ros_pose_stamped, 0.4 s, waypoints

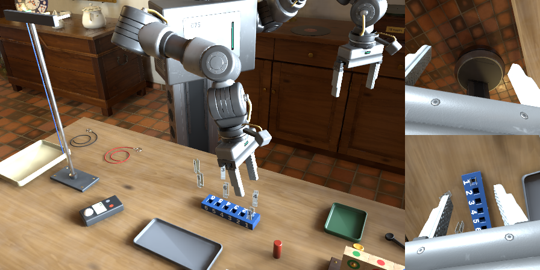R 700 -169 125, 21 14 -97, 55 -83 0, 60. L 595 218 252, 0 0 -100, 0 -100 0, 110. Camera 1285 -504 660, -80 31 -51, 38 92 -4
right_pose: {position: {x: 0.6999, y: -0.1693, z: 0.1250}, orientation: {x: -0.949, y: -0.287, z: -0.124, w: 0.037}}
right_gripper: {position: 0.0598}
left_pose: {position: {x: 0.5946, y: 0.2181, z: 0.2515}, orientation: {x: -1.000, y: 0.000, z: 0.000, w: 0.000}}
left_gripper: {position: 0.1100}

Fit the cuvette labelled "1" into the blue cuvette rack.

finished: true
